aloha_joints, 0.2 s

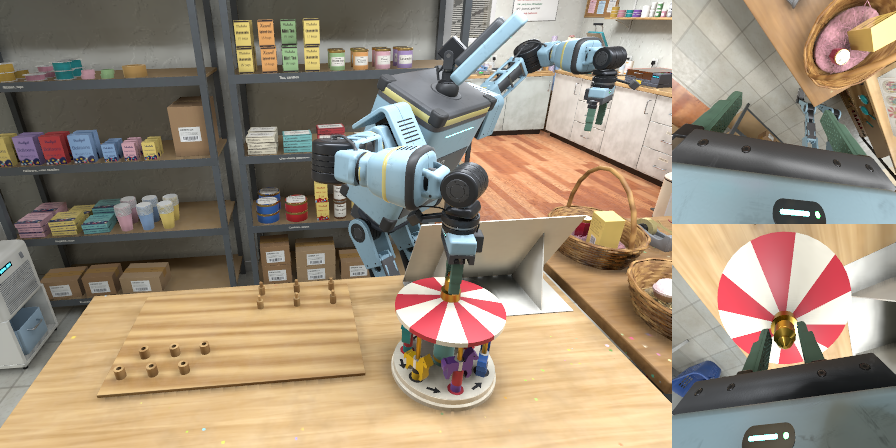R joints -35 105 60 87 -82 92 151, 462 -543 239, -1 0 -100, -62 78 0, 37. L joints 8 124 25 102 123 -90 24, 422 418 380, 0 0 -100, 0 -100 0, 110. Torso joints 436. Base. Camera 808 -1224 727, -63 64 -44, 72 69 -2
[0.147, 2.162, 0.442, 1.786, 2.154, -1.564, 0.423, 1.00, -0.604, 1.831, 1.041, 1.522, -1.435, 1.602, 2.644, 0.33, 0.436, 0.000, 0.000, 0.000]

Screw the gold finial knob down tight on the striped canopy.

[0.145, 2.162, 0.441, 1.787, 2.153, -1.562, 0.423, 1.00, -0.645, 1.825, 1.089, 1.528, -1.452, 1.609, 2.240, 0.33, 0.437, 0.000, 0.000, 0.000]
